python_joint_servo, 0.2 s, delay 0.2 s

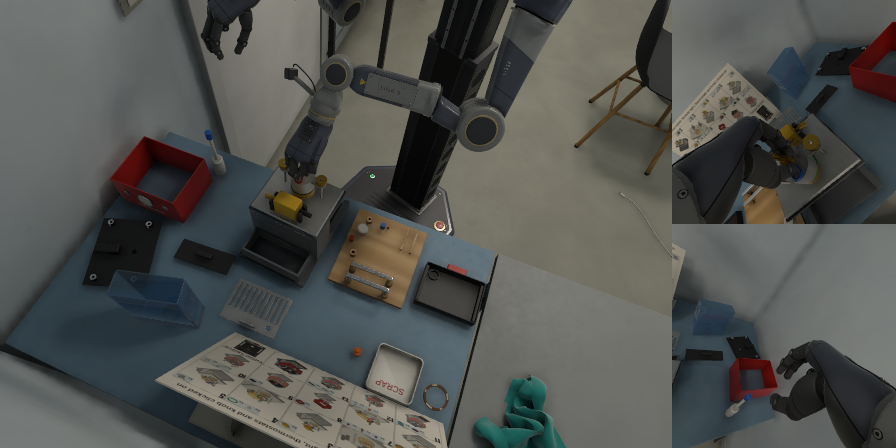R joints 54 13 -49 128 -1 -85 13, 458 -273 410, 25 -6 -97, 93 -25 26, 29, tips 15 24 124, 24 69 126, 7 69 125, -10 40 66, -21 39 60. L joints 2 34 -66 81 -4 -83 71, 483 -38 234, 0 0 -100, -99 -13 0, 8, tips 16 -35 125, 24 -56 125, 7 -60 125, -10 -40 66, -21 -39 60. Torso joints 810. Base. Camera 898 404 1068, -38 -30 -88, -67 74 4
right.servo_j([0.951, 0.223, -0.860, 2.235, -0.018, -1.490, 0.232])
right.gripper.move(0.029)
right.move_thumb(0.015, 0.024, 0.124)
right.move_index(0.024, 0.069, 0.126)
right.move_middle(0.007, 0.069, 0.125)
right.move_ring(-0.010, 0.040, 0.066)
right.move_little(-0.021, 0.039, 0.060)
left.servo_j([0.032, 0.594, -1.147, 1.410, -0.069, -1.443, 1.232])
left.gripper.move(0.008)
left.move_thumb(0.016, -0.035, 0.125)
left.move_index(0.024, -0.056, 0.125)
left.move_middle(0.007, -0.060, 0.125)
left.move_ring(-0.010, -0.040, 0.066)
left.move_little(-0.021, -0.039, 0.060)
torso.move(0.810)
base.move(0.000, 0.000, 0.000)

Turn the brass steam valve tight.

right.servo_j([0.949, 0.228, -0.859, 2.232, -0.017, -1.492, 0.236])
right.move_thumb(0.015, 0.025, 0.124)
right.move_index(0.024, 0.070, 0.125)
right.move_middle(0.007, 0.069, 0.126)
right.move_ring(-0.010, 0.041, 0.066)
left.servo_j([0.402, 0.667, -1.359, 1.471, 0.498, -0.998, 0.253])
left.gripper.move(0.000)
left.move_thumb(0.016, -0.047, 0.120)
left.move_index(0.023, -0.050, 0.123)
left.move_middle(0.006, -0.054, 0.123)
left.move_ring(-0.010, -0.040, 0.060)
left.move_little(-0.020, -0.040, 0.055)
